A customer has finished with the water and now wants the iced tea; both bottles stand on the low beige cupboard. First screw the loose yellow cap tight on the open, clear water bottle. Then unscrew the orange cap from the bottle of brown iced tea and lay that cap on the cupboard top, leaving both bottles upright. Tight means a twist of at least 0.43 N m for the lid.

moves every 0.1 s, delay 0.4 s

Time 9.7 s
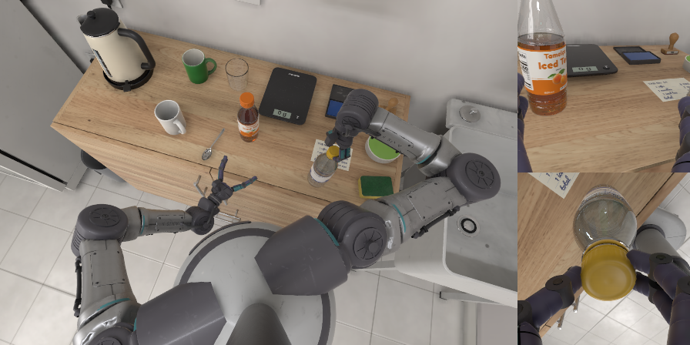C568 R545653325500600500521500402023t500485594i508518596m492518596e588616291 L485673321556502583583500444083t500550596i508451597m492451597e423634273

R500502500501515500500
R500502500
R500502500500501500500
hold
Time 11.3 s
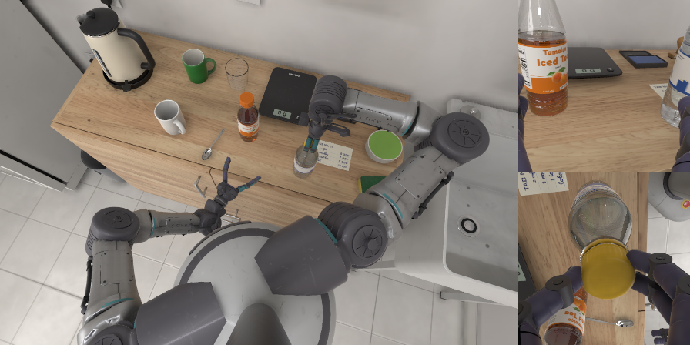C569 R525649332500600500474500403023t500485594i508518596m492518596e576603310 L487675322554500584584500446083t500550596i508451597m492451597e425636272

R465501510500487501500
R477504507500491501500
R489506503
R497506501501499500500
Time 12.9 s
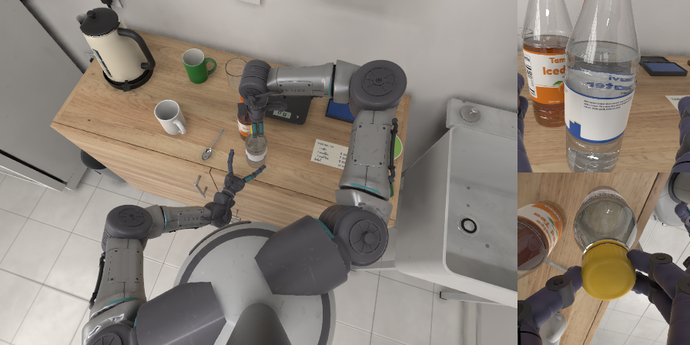C568 R496653344500600500509500400023t500485594i508518596m492519596e547597325 L491675332542500591591500458083t500550596i508451597m492451597e434639275

L509500522
L507500518t500498500i500502500m500502500
L504500510t500495500i500505500m500505500
Li500505500m500505500
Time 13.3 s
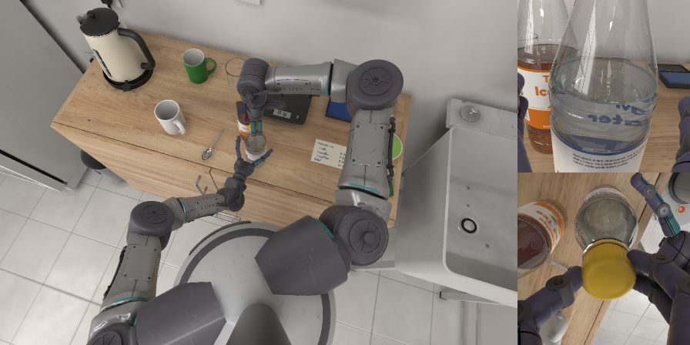C568 R496653344500600500509500400023t500485594i508518596m492519596e547597326 L496675343539500592592500461083t500550596i508451597m492451597e445640277

Lt500501500i500505500m500505500
Li500504500m500504500
Li500504500m500504500
Li500504500m500504500
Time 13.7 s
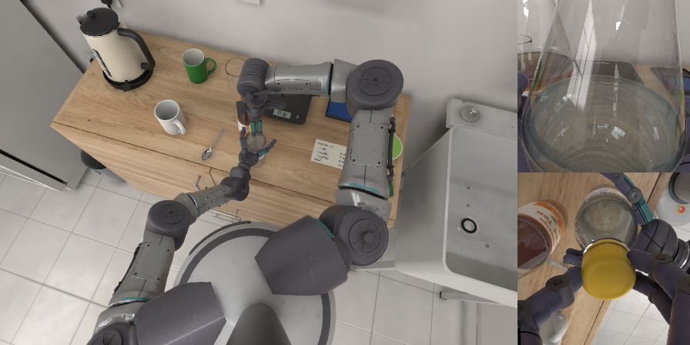C568 R496653344500600500509500400023t500485594i508518596m492519596e547597326 L498675348539500592592500461080t500546596i508455597m492455597e450641277

Li500504500m500504500
Li500504500m500504500
Li500504500m500504500
Li500504500m500504500
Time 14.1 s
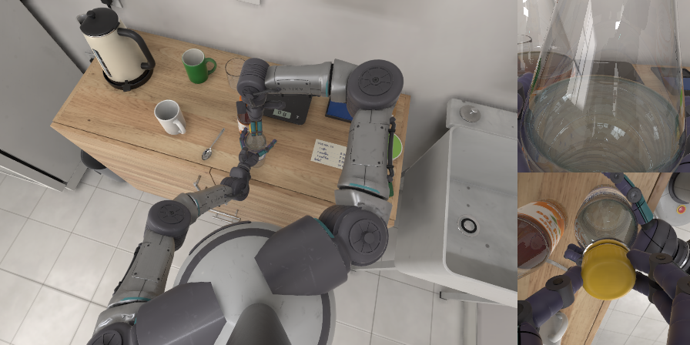C568 R496653344500600500509500400023t500485594i508518596m492519596e547597326 L498675348539500592592500461078t500549596i508460597m492460597e450641277

Li500504500m500504500
Li500504500m500504500
Li500505500m500505500
Li500505500m500505500
Li500505500m500505500
Li500505500m500505500
Li500505500m500505500
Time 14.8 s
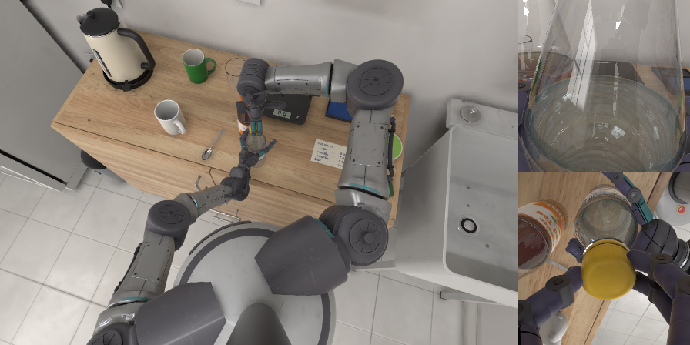C568 R496653344500600500509500400023t500485594i508518596m492519596e547597326 L498675348539500592592500461071t500549596i508468597m492468597e450641277

Lt500489503i500506499m500506499
Lt500468503i500519496m500519496
Lt500451496i500530490m500530490
Lt500454491i500533486m500534486
Lt500463489i500538481m500538481
L500500500t500464484i500537482
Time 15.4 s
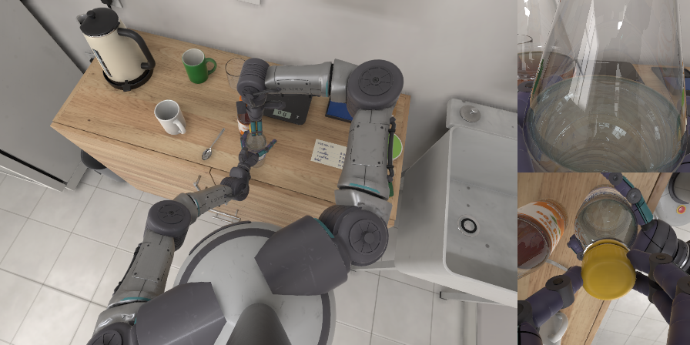C568 R496653344500600500509500400023t500485594i508518596m492519596e547597326 L498675348539500592592500461061t500545597i508473597m492473597e450641277

R500500501501503500500 Lt500465484
R501500501501519500500 Lm500535482
R501500501501536500500 Lt500467487i500534483m500534483
R500500500501545500500
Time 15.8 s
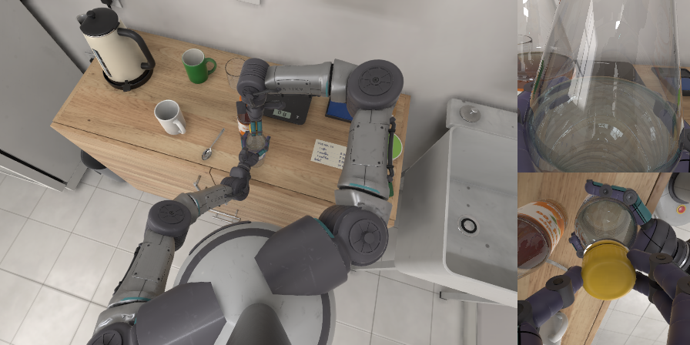C568 R496653344500600500509500400023t500485594i508518596m492519596e547597325 L498675348538500592592500462040t500529599i508477596m492477596e450641277

R500500501501547500500e500500500
R501500501501548500500
R501501501501548500500 L501500498
R500501501501547499500
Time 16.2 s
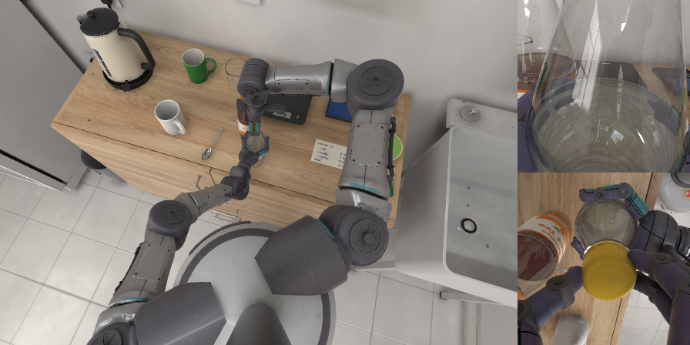C568 R496653344500600499474499403023t500485594i508518596m492519596e547596325 L498675348538500592592500462035t500527595i508480596m492480596e451641277

R500500501501544499500
R500500501501528500500
R501500501501511500500
hold
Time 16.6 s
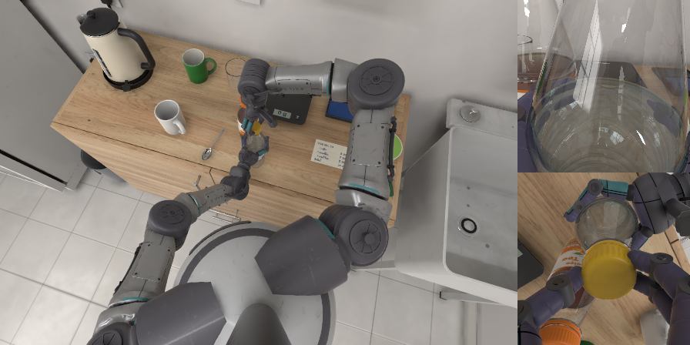C568 R496653343500600499418499443023t500485594i508518596m492519596e547596325 L497675348539500592592500461035t500526595i508480596m492480596e451641277

hold
R500500501500509499500 L500500498500493500500
R500500500500518499500 L499500498500486500500
R501501500501521499500 L499500498500484500500
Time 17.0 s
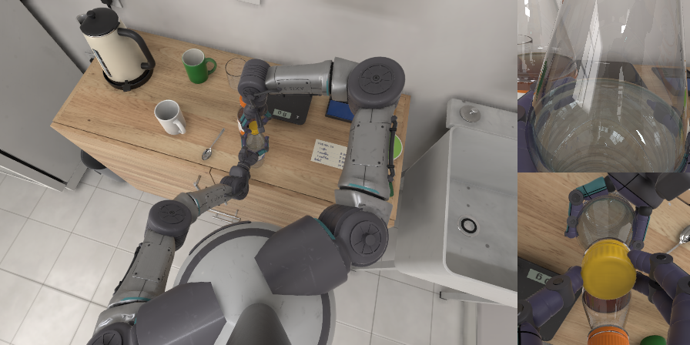C568 R496653343499600500404499473023t500485594i508518596m492519596e547595325 L498675348539500592592500461035t500526595i508480596m492480596e451640277

R501501500501520499500 L499500498500484500500e512511492
R500500500500513499500 L499500498500489500500
hold
R500501501
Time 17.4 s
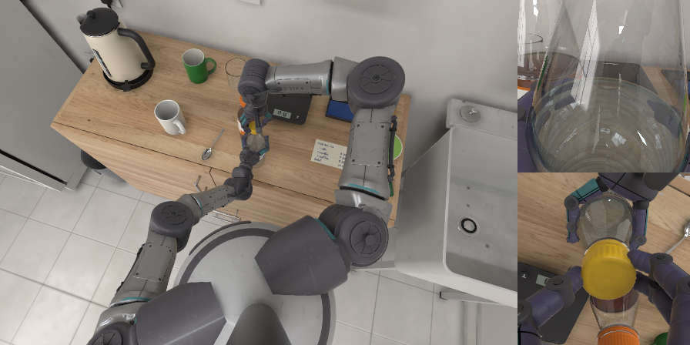C568 R496653343499600499401499486023t500485594i508518596m492519597e547595325 L497675348530500595595500470035t500527595i508481596m492480596e452642276

hold
R500502501t500529482i500474488m500475490
Rt500511496i500490498m500491498
Rt500499500i500500501m500500501
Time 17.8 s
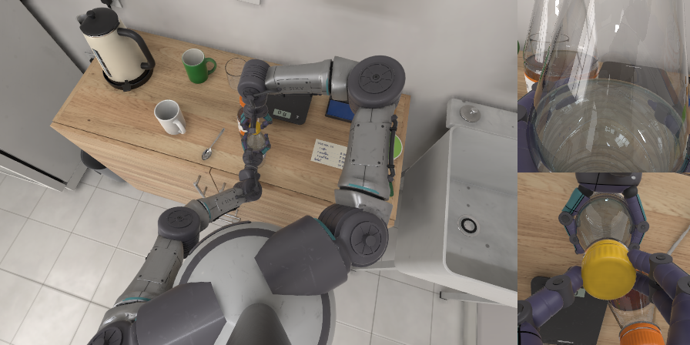C568 R496653343500600499400500504023t500485594i508518596m492519597e546594325 L496675349516500599599499484035t500527595i508481596m492481596e456644274

Ri500501500m500501500
hold
Rt500501500i500500499m500501500
Rt500498500i500502500m500503500
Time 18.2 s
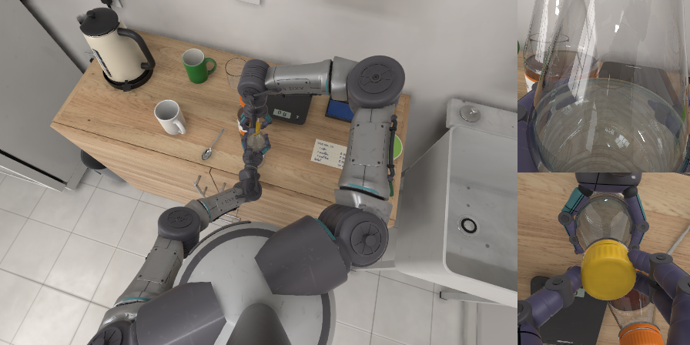C568 R496653343500600500400500504023t500484594i508518596m492519597e546594325 L496675349516500599599499484035t500527595i508481596m492481596e456644274

Rt500493501i500506500m500506500
Rt500488501i500510500m500509500
Ri500508500
Rt500494501i500504500
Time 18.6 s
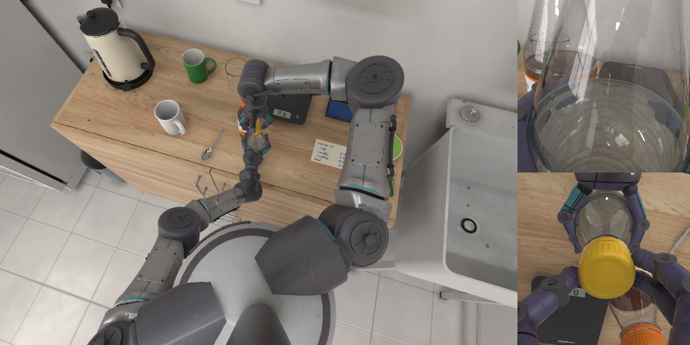C568 R496653343500600500400500504028t500482595i508521596m492520597e546595325 L496675348515500599599500485035t500527595i508481596m492481596e456644274

Rt500498500
hold
hold
R500498500
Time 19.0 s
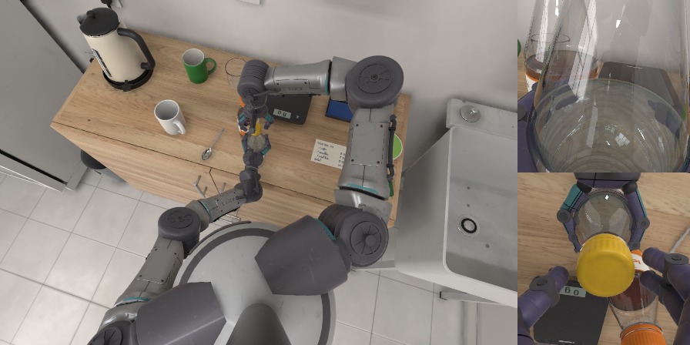C568 R496653343500600500400500505047t500471596i508529597m492528597e546595325 L497675348515500599599500485035t500527595i508481596m492481596e456644274

R500489500
R500480499500497500500t500498500i500502500m500502500
R500482499500484501500t500495500i500505500m500505500e505497498
R500489500500470501500t500493500i500507500m500507500e505501499
R500494500501459502500e504503500
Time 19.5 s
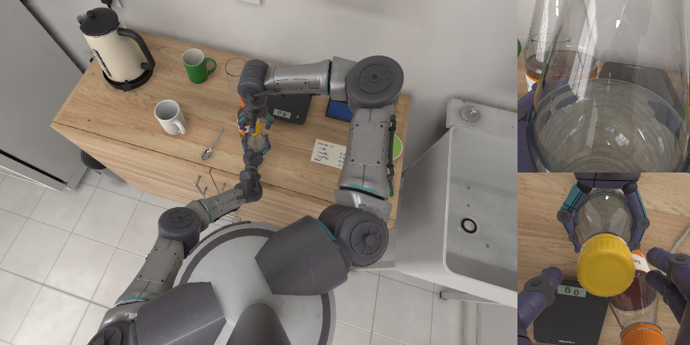C568 R496652343500600500400500505048t500470596i508529597m492529597e546594325 L496675348515500599599500485035t500527595i508481596m492481596e456644274

R500496499501452502500
R500496499501450502500
R499496499502449502500
R499497500502449502500
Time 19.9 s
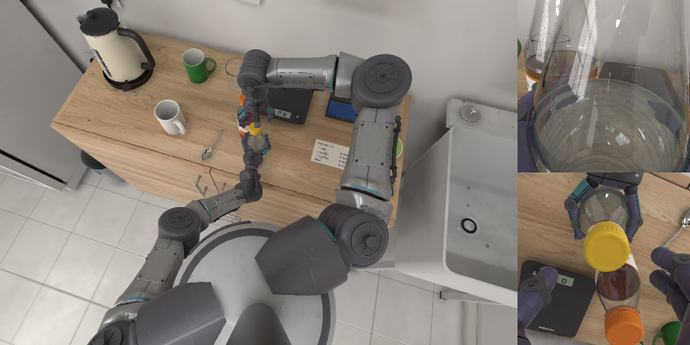C568 R496646343499600500404499474058t500465596i508534597m492534597e548593324 L496675348515500599599500485035t500527595i508481596m492481596e456644274

R500497500503449502500
R500496500503449502500
R500496499504449502500
R500497499504450502500
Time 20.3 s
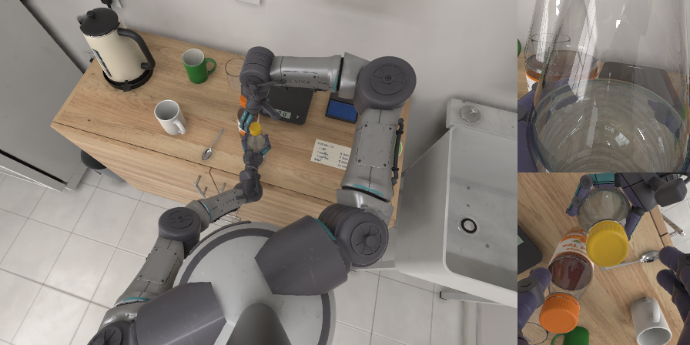C568 R496645343495600500447498415062t500463596i508536597m492536597e550594324 L496675348515500599599500485035t500527595i508481596m492481596e456644274

R500499499505450502500e505507500
R500500499507452505500
R501500499510456508500
R502500499514460511500
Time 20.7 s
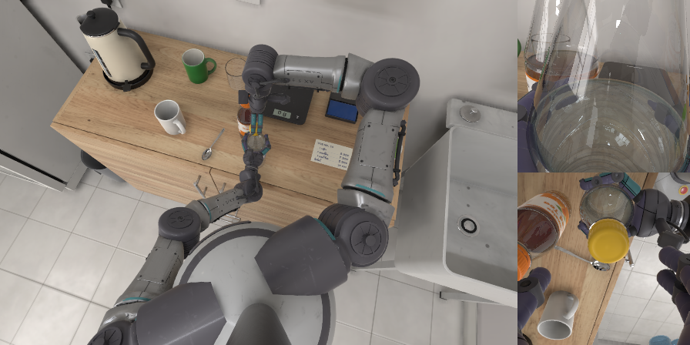C568 R496643343492600501520502402062t500463596i508536597m492536597e552595324 L496675348515500599599500485035t500527595i508481596m492481596e456644274

R501501499517463514500
R501502499520464514500
R502503499523465513500
R502503498525467512500
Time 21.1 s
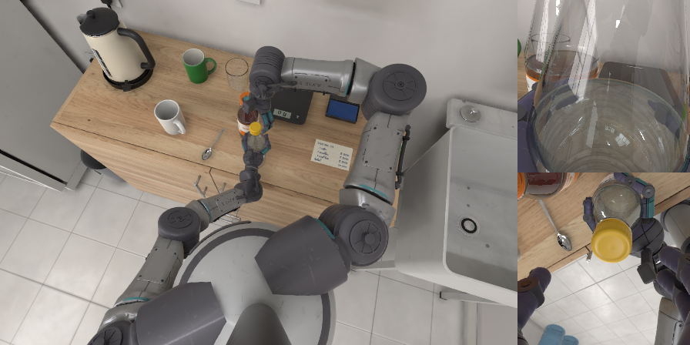C568 R496643343481598505577518438062t500463596i508536597m492536597e558598322 L496675348515500599599500485035t500527595i508481596m492481596e456644274

R502503498527469511500
R501504499529470509500
R501504499531472508500
R502506499531475510500
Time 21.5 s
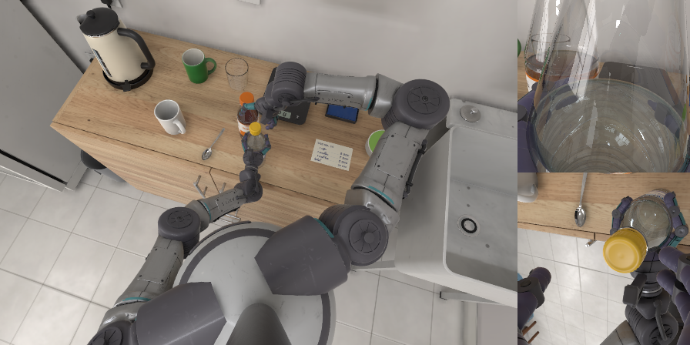C568 R497644343456588519589545495062t500463596i508536597m492536597e569603316 L496675348515500599599500485035t500527595i508481596m492481596e456644274

R502507499530477512500
R502507499529479514500
R502508499530481515500
R502509499531484516500
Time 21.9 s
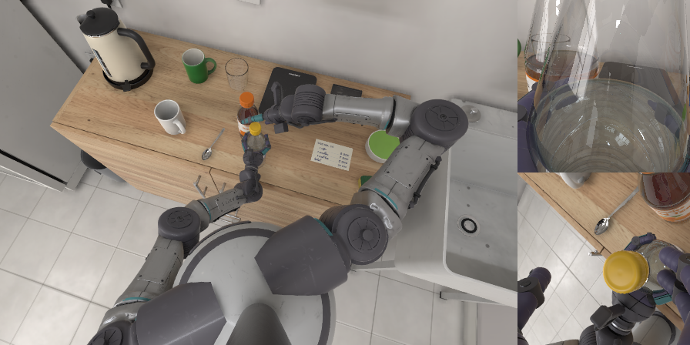C568 R497645343435569530572545552062t500463596i508536597m492536597e577608309 L496675348515500599599500485035t500527595i508481596m492481596e456644274

R502509500531487516500
R501507500530490515500
R501506500527493513500
R501505500521495510500
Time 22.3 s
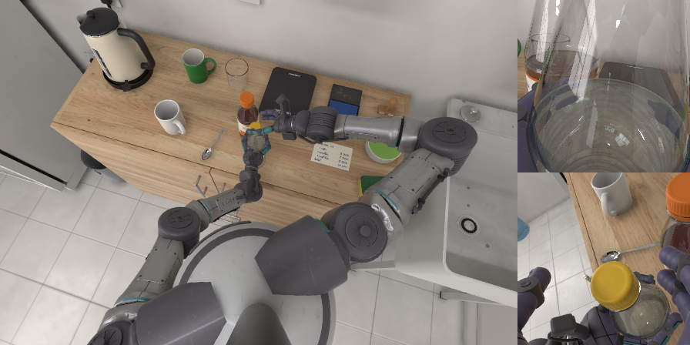C568 R498649342414539532544525586062t500463596i508536597m492536597e580612305 L496675348515500599599500485035t500527595i508481596m492481596e456644274

R500503500515497507500
R500501499508499504500
hold
hold
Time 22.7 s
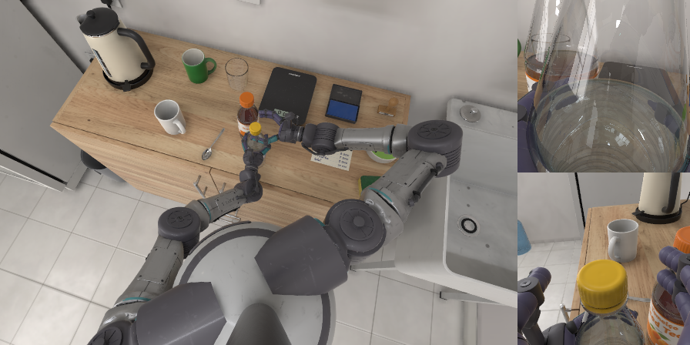C568 R498652342405508530529493595062t500463596i508536597m492536597e577615308 L496675348515500599599500485035t500527595i508481596m492481596e456644274

hold
hold
R491500502t500504500i500498500m500499500
R482501504t500508500i500495500m500496500
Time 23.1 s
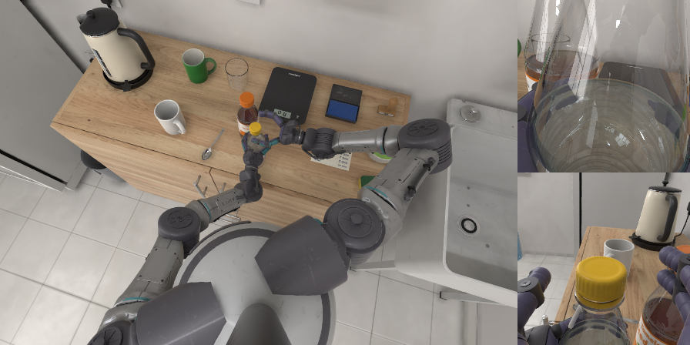C568 R498652342404500529528484595062t500463596i508536597m492536597e576616309 L496675348515500599599500485035t500527595i508481596m492481596e456644274

R476501505t500507500
R476501505t500503500i500495500m500496500
R479501505i500495500m500495500
R484500504i500495500m500495500
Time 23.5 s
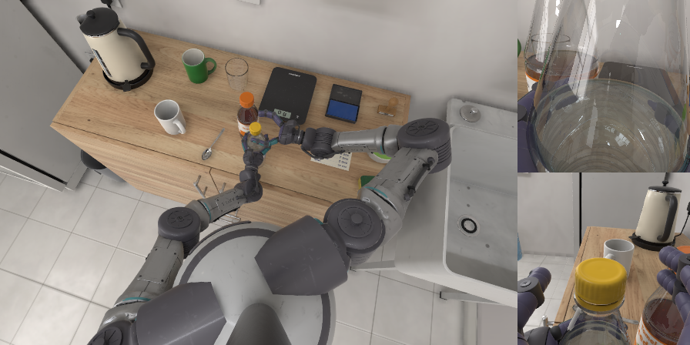C568 R496652343404500529528485595060t500465596i508536597m492536597e574617312 L496675348515500599599500485035t500527595i508481596m492481596e456644274

R491499502t500501500i500495500m500495500
Rt500502500i500495500m500495500
Rt500503500i500495500m500495500
Rt500504500i500495500m500495500
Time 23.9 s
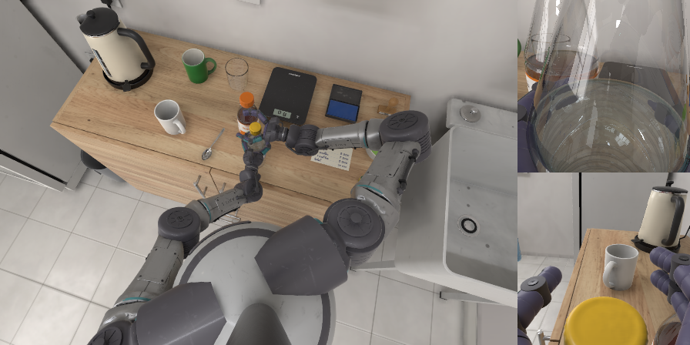C568 R486653345404500529528485595050t500469596i508530597m492531597e568619316 L496675348515500599599500485035t500527595i508481596m492481596e456644274

R499500500t500504500i500495500m500495500
Rt500505500i500495500m500495500
Rt500505500i500495500m500495500
Rt500505500i500495500m500495500
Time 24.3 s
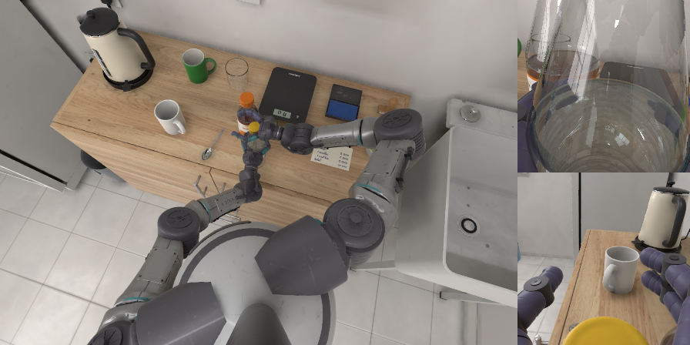C568 R485653346404500529528485595043t500471596i508524597m492525597e567619316 L496675348515500599599499485034t500527595i508481596m492481596e455644274

Rt500505500i500495500m500495500
Rt500505500i500495500m500494500
Rt500505500i500495500m500495500
Rt500505500i500495500m500494500
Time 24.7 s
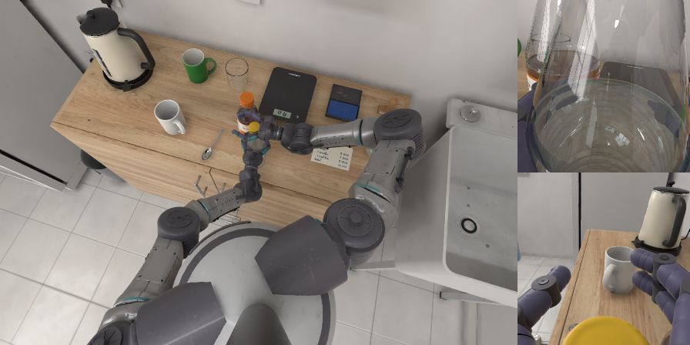C568 R485653346404500529528485595034t500476596i508520597m492521597e567619317 L496675348515500599599499485034t500527595i508481596m492481596e455644274

Rt500505500i500495500m500494500
Rt500505500i500495500m500494500
Rt500505500i500495500m500494500
Rt500505500i500495500m500494500
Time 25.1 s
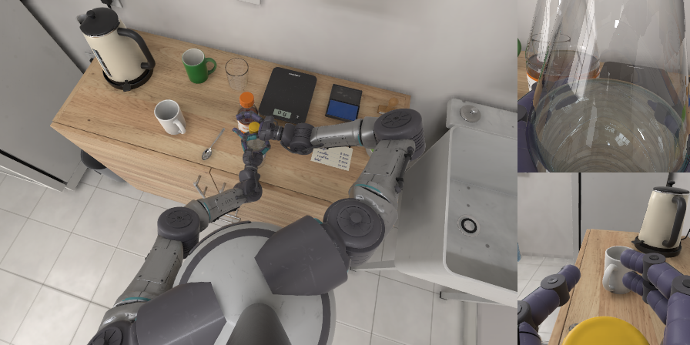C568 R485653346404500529528485595021t500482596i508514597m492514597e567619317 L496675348515500599599499485034t500527595i508481596m492481596e455644274

Rt500505500i500495500m500494500
Rt500505500i500495500m500494500
Rt500505500i500495500
Rt500505500m500499499
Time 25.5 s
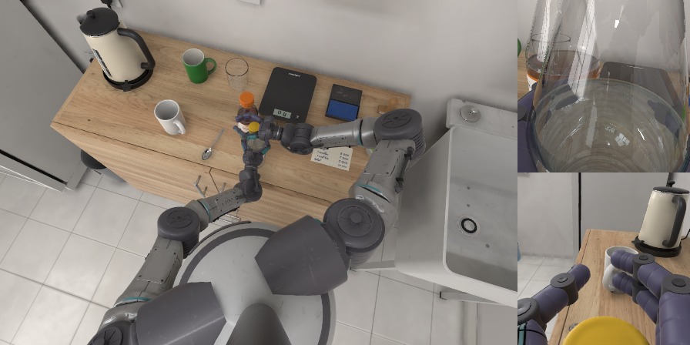C568 R485653346404500529528485595009t500488596i508508597m492508597e567619317 L496675348515500599599499485034t500527595i508481596m492481596e455644274

Rt500505500
Rt500507497i500494497m500492497
R499503500t500520485i500483489m500481489
R499505500t500528470i500474478m500472478
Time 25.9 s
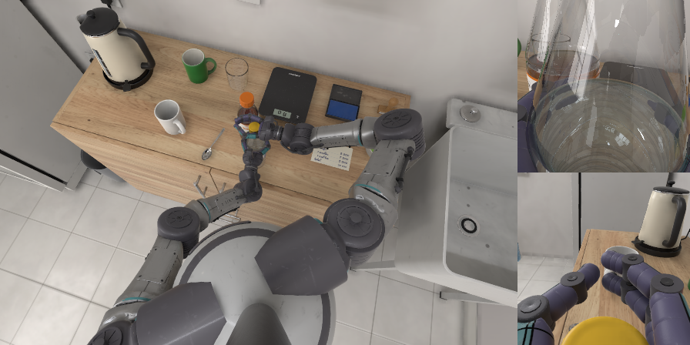C568 R485653346404500529528485595000t500493596i508503597m492502597e567619317 L496675348515500599599499485034t500527595i508481596m492481596e455644274

Rt500528468i500474477m500473476
R500503500t500519480i500481484m500481484
Rt500505499i500492495m500490493
R499503500500500501500t500500506i500496499m500490494
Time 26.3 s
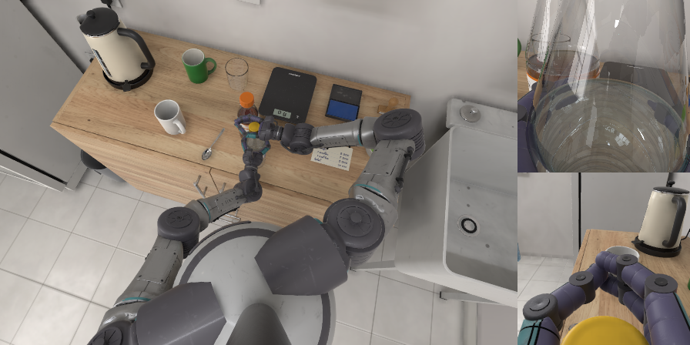C568 R485653346404500529528485595000t500498595i508500596m492500596e567619317 L496675348515500599599499485034t500527595i508481596m492481596e455644274

Rt500498509i500495496m500487490
Rt500499506i500493493m500486488
R500503500t500502501i500493492m500486487
R500505500t500505497i500494494
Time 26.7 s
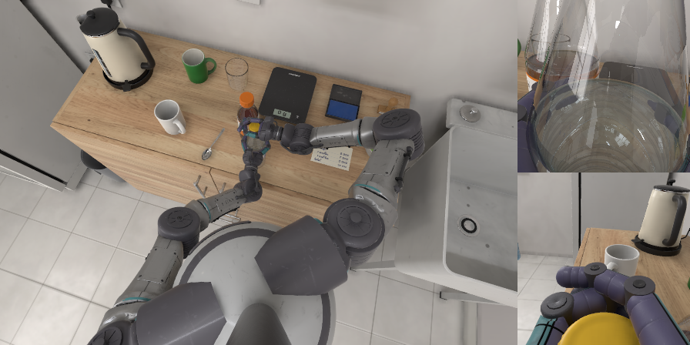C568 R485653346404501529528484595000t500516578i508483584m492487587e567619317 L496675348515500599599500485034t500527595i508481596m492481596e456644274

R500506500500501501500t500506496i500496496
R500506502500506501500t500505498
R501506504500513502500t500509491m500487490e501512496
R502506505499516502500e501512496
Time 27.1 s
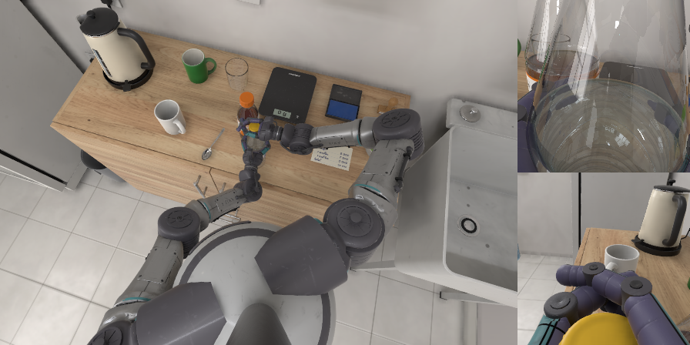C568 R485654346404501529528484595000t500513585i508482584m492488588e567620317 L496675349515500599599500485034t500527595i508481596m492481596e456644274

R502505505499517502500e499510498
R502505505500517502500t500507495m500487488
R502505505500518502500
R503505505500518502500 Lt500469490m500532484
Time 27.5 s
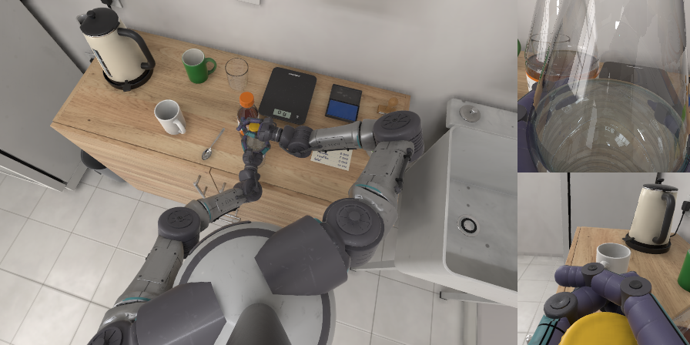C568 R485654347408501540539483590000t500515583i508482584m492488588e568622316 L496675349515500599599500485034t500527595i508481596m492481596e456644275

R503505505500517502500
R502505503500512502500
hold
hold
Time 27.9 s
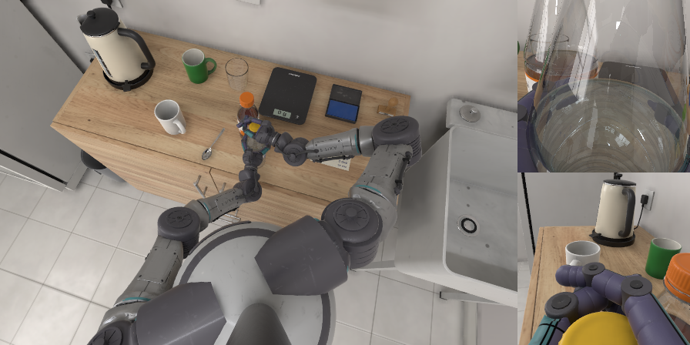C568 R487654349420501560559484579000t500515582i508482585m492488588e567624316 L496675349516500599599500484034t500527595i508482596m492481596e455644275

R501505502501507501500
R503506503501512501500
R503506504500514502500
R503506504500513502500
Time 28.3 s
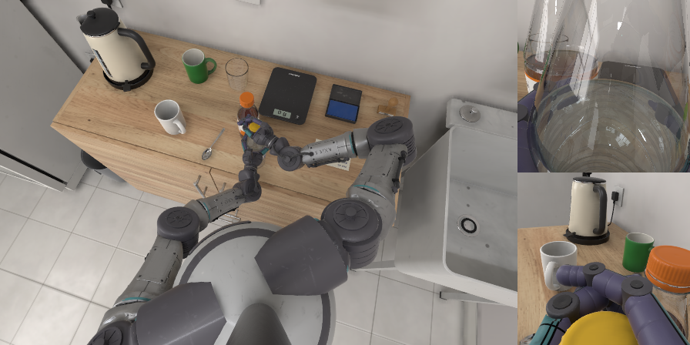C568 R488654350428501569568484572000t500515582i508482585m492488588e566625316 L496675349516500599599500484034t500527595i508482596m492482596e455644275

R502506503501509502500 L500500500500498500500
hold
hold
R500503501 Lt500475494i500524489m500525489
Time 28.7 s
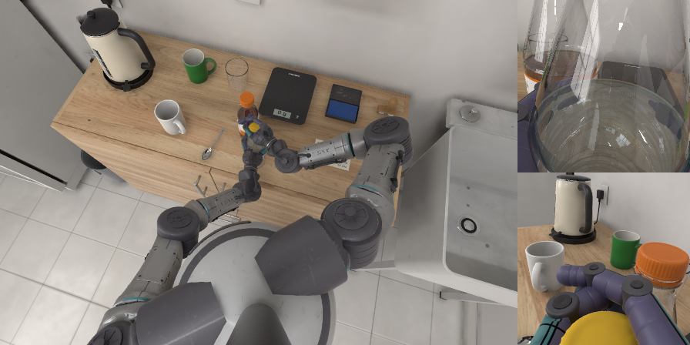C568 R489654351437502578576484562000t500516582i508482585m492488588e564626317 L496675349517500599599500483034t500527595i508482596m492482596e455644275

R500500501 Lt500491500i500509498m500509498
R500500502501503502500 Lt500501500i500500501m500500501
Lm500499500
Lt500498500i500500499
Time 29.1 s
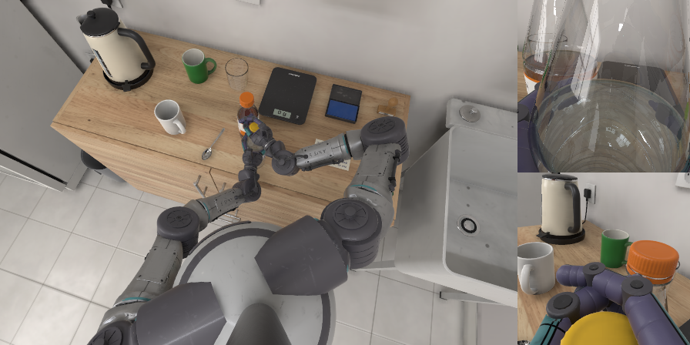C568 R489654352440501580579483560000t500515582i508482585m492488588e563627317 L496675349517500599599500483034t500527595i508483596m492482596e455644275

Lt500497500i500501499m500501499
Lt500498500i500499499m500499499
Lt500502501i500493500m500493500
Lt500506502i500485500m500485500
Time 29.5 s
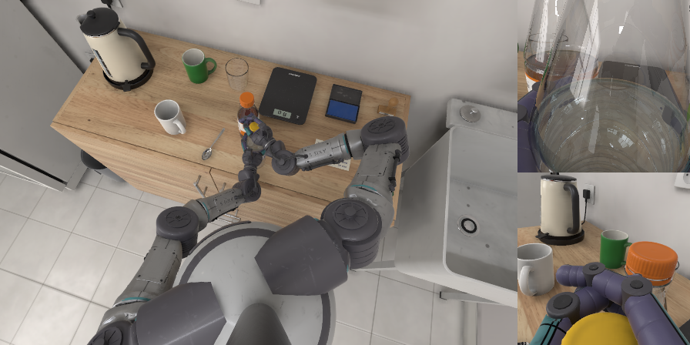C568 R489654352440501580579484559000t500516582i508482585m492488588e563627317 L496675348517500599599500483043t500533594i508479597m492479596e455644275

Lt500510502i500480500m500480500
Lt500514500i500478498m500478498
Lt500512500i500478497m500478497
Lt500507500m500486499
